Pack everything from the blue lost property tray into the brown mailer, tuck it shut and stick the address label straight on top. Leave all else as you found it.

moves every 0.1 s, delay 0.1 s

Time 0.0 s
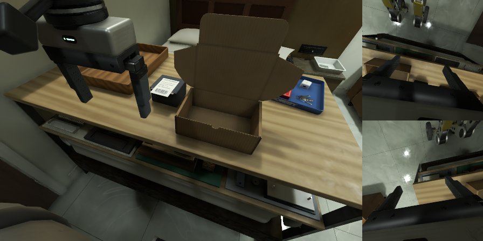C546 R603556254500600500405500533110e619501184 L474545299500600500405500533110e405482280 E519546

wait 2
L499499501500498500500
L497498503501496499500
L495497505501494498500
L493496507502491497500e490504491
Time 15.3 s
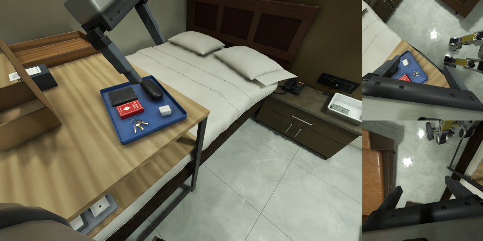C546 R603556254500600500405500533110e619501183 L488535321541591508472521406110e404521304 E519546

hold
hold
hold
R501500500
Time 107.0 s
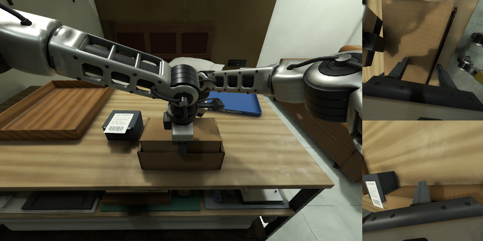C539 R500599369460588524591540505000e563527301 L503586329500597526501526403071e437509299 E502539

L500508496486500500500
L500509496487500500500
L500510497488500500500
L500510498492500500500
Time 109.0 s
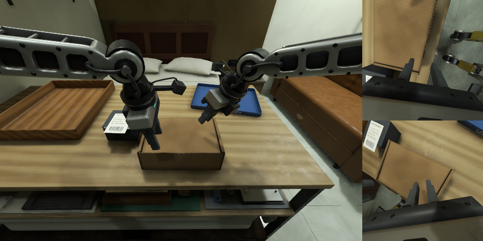C539 R523578342461589524572514568019e597508285 L485577320517598509500509400043e409511289 E502539

R539489451512469491500e543501457 L465491487505501492500
R539490451511469490505 L465491486504500491492
R539490451511469490500 L465491486504500491500
R537490453511470491500 L466492487505501492500
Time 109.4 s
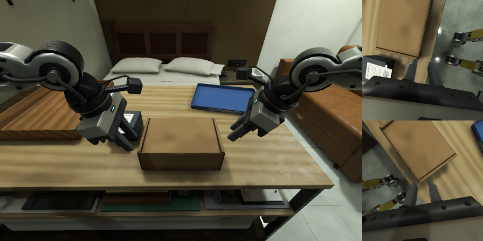C539 R539573321463590523536491593028e616508266 L470573314530594516501517401028e389516273 E502539

R524494469507480494500 L478495492503501495500
R509499488 L492498497
R501501499500498499500
hold
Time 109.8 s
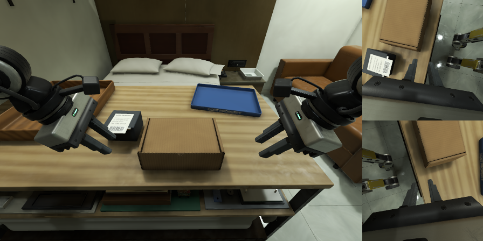C539 R549570308464590523507478597028e626514252 L460571310538590520501521402028e380522259 E502539

hold
R501500500
hold
B500500504
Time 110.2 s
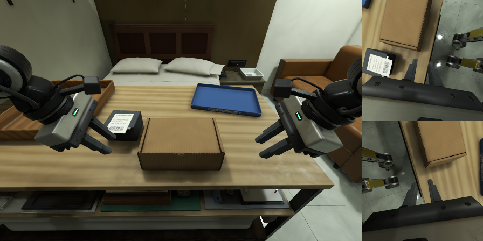C539 R550570308464591522506478597028e626514252 L460571310537591520501521402028e380522259 E502539

B500500516
L499500500 B500500534
R498500501 B500500550
L498500500 B500500560
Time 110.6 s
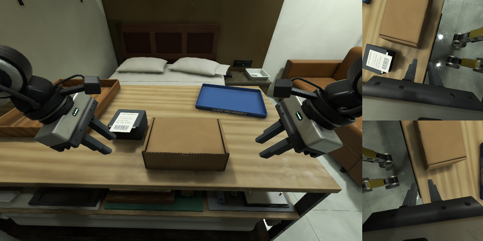C539 R550571308464591522506479597028e626514251 L460571310537591520501521402028e380522259 E501539

B500500562
B500500557
B500500545
B500500528
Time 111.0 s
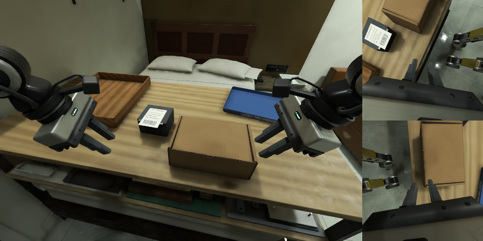C539 R549571308464591522506479597028e626514252 L460571311537591520501521402028e380522259 E502539

R501500500 L501500500
R502500499 L502500500
hold
hold
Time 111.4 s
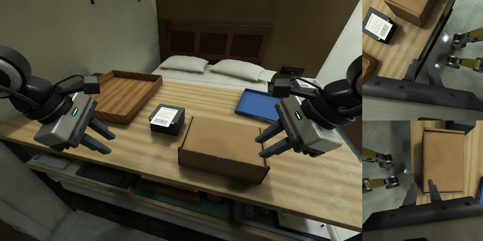C539 R550571308464591522506479597028e626514252 L460571311537591520501521402028e380522259 E502539

hold
L504510521508500504503
L509520542516501509505
L514525551520502511500
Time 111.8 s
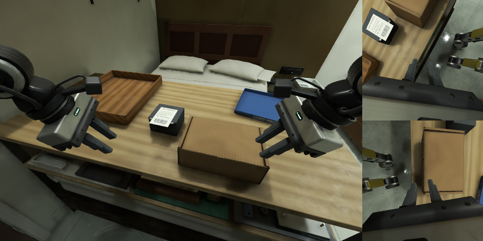C539 R550570308464591522506479597028e626515252 L461572314535590524501525403030e381522262 E502539

L516524550521502510500
L520524547522504509500e525503535
L524526544523505508505e528510535
L527529538524506507500e527519532
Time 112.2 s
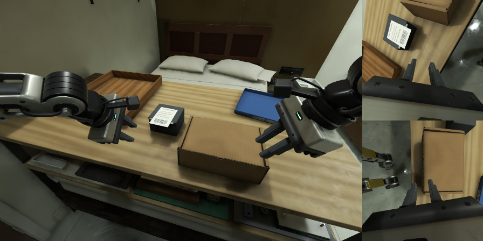C539 R550571308464591522506479597028e626514252 L467583335523584549492552415033e391522277 E502539

L528530532522507505500
L522523524515505503500
L513515518508503501500
L506507512
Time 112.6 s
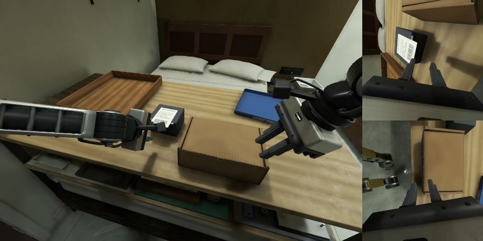C539 R550571308464591522506479597028e626515251 L478595348522569569480572434038e402531288 E502539

L503504507
hold
hold
L500500500
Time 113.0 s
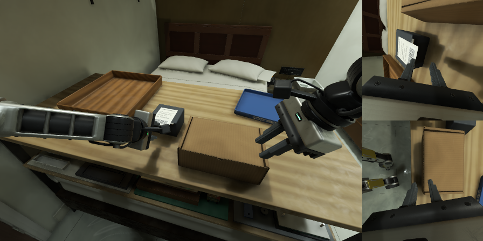C539 R550571308464591522506479597028e626515252 L480597352523567571479574436038e404533290 E502539

hold
L500500501
L503500508500499500500
L505500515
L506500517
L505500516
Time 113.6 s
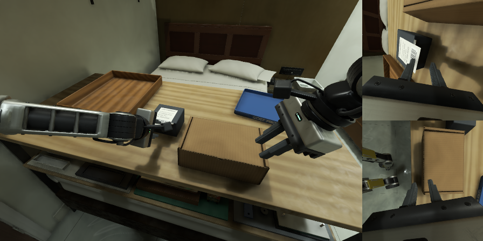C539 R550571308464591522506479597028e626515252 L481597355522567571480574436038e406534292 E502539

L505500516
L504499515500500500484e509495505
L503494509
L501489503500500500476
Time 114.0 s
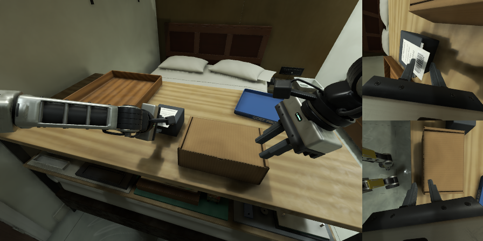C539 R550571308464591522506479597028e626515251 L483597362522567571480574436023e410533294 E502539

L500488500
L499498497
L499498498
L500497499
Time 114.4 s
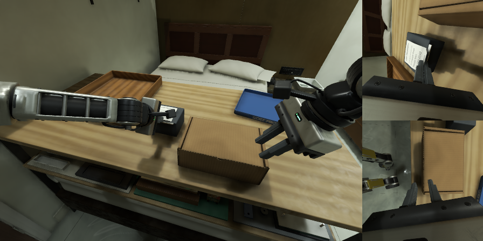C539 R550571308464591522506479597028e626515251 L483592363522567571480574436000e410530294 E502539

L500492500
L500485500
L500480500
L500476500
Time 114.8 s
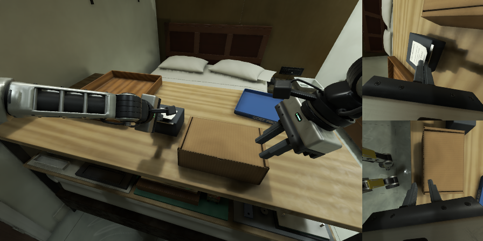C539 R550571308464591522506479597028e626515251 L483589363522567571480574436000e410528294 E502539

L500470500
L500464500e499478495
L500461500e499477494
L500464500e499480494
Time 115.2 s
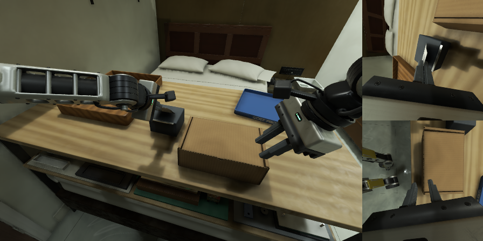C539 R550571308464591522506479597028e626515251 L483576363522567571480574436000e409521292 E502539

L500477500
hold
hold
hold
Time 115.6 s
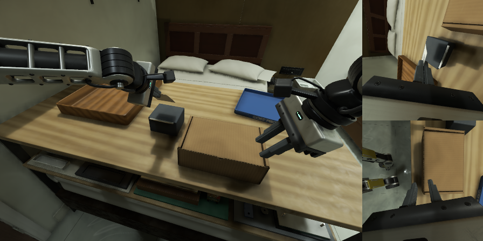C539 R550570308464591522506479597028e626514251 L483565363522567571480574436000e409515290 E502539

hold
hold
R512500497 L520502489
R523500493 L541504479500499500500
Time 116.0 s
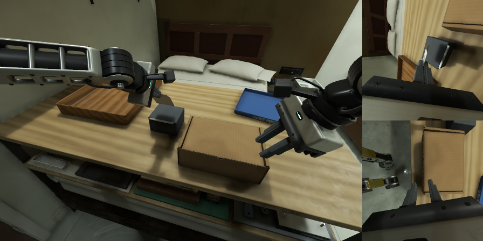C539 R550570308464591522506479597028e626514251 L483566363522567571480574436000e409515290 E502539

R529500491 L552504473
R528500492 L551503474e540496516
R527500492 L549504474e543496514
R528500492 L550504475500499500500e544497512
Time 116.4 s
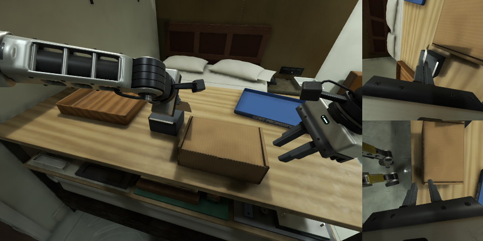C539 R560570305464591522506478597028e631522241 L502567353522567571480574436000e422514297 E501539

R529500492 L550504474
R527500493 L550504474
R516501495 L550505474
L546504476
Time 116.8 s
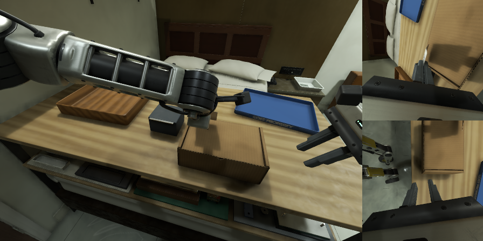C539 R572570302464590522506478597028e633531231 L523569342521567571481574436000e442514301 E502539

R500500500 L529502485
L510501495500499499500
hold
L499500500
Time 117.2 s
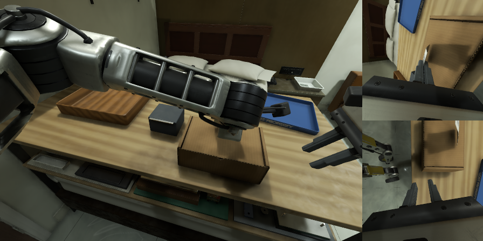C539 R574570301464591522506479597028e633532230 L536570335520567571481574435000e455515301 E502539

L500501500
L500506499
L499513498
L498515495
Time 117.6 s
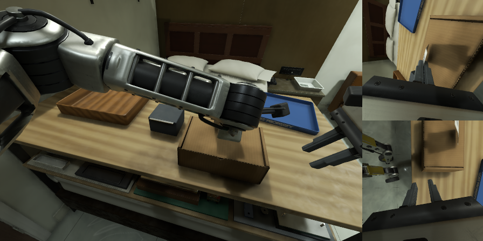C539 R574570301464591522506479597028e633532230 L536571335520567571482574435000e455516301 E502539

L498514492
L497513490
L497514490
L498515492
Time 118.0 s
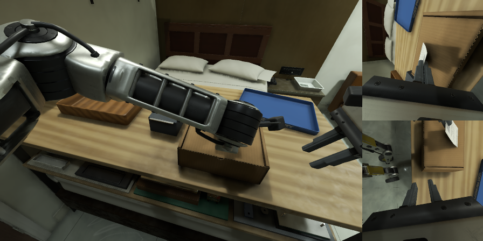C539 R574570301464591522506479597028e633532230 L535577332521567571482574435000e456519302 E502539

L499515494
L499515495
L499514496500500500510
L499511497500500500506
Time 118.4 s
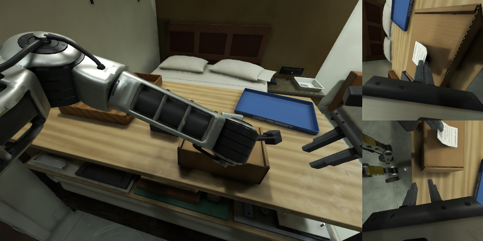C539 R574570301464591522506479597028e633532230 L535583329521567571482574435000e457522303 E502539

L499509498500500500512
L500504501
L500499502
L500497502
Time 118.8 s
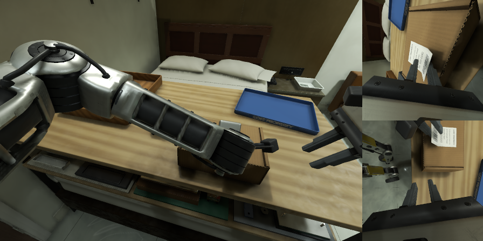C539 R574570301464591522506479597028e633532230 L534587329521567571482574436022e457524303 E502539

L500499500
L498500495e502495499
L497499489e502495499
L496498486
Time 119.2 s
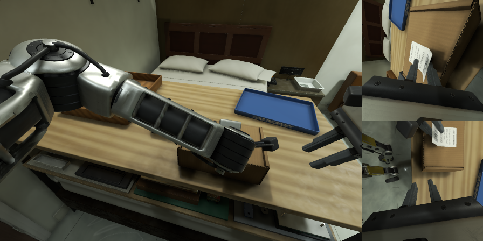C539 R574570301464591522506479597028e633532230 L534587328521567571482574435022e457523303 E502539

L496499486
L497500492
L499500497
hold
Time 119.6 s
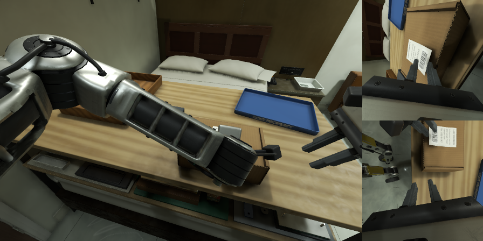C539 R574570301464591522506479597028e633532230 L533586323521567571482574436022e457523303 E502539

hold
hold
L500500503494486490503
L500500505488471479505
